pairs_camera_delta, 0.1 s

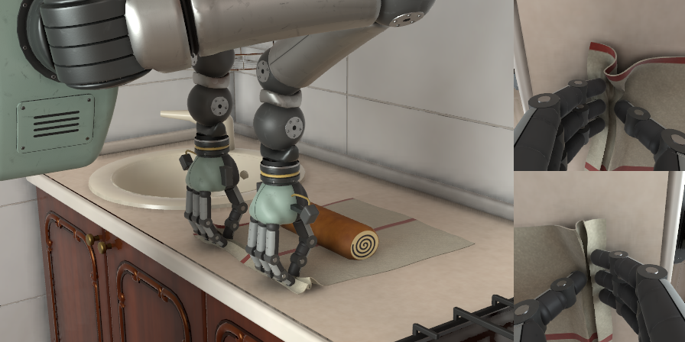R 39 155 1316, 3 96 26, -84 16 -52, 7, tips 0 -22 145, 23 1 146, 0 3 146, -23 5 146. L -72 111 1484, 3 96 26, 84 -17 52, 8, tips 0 24 145, 23 -3 146, 0 -1 146, -23 1 146. Base. Camera 519, -2 -96 -27

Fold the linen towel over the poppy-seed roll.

R: position x=+0 y=+5 z=+0 rotation rx=-0.4 ry=+0.0 rz=+0.3 grip=-3 thumb thumb_x=+0 thumb_y=+0 thumb_z=+0 index index_x=+0 index_y=+0 index_z=+0 middle middle_x=+0 middle_y=-3 middle_z=+1 ring ring_x=+0 ring_y=-3 ring_z=+1 | L: position x=+0 y=+4 z=+2 rotation rx=+0.0 ry=-0.2 rz=+0.3 grip=-2 thumb thumb_x=+0 thumb_y=-4 thumb_z=-1 index index_x=+0 index_y=+0 index_z=+0 middle middle_x=+0 middle_y=+0 middle_z=-1 ring ring_x=+0 ring_y=+1 ring_z=-1 | base forward=+0 left=+0 turn_left=+0.0
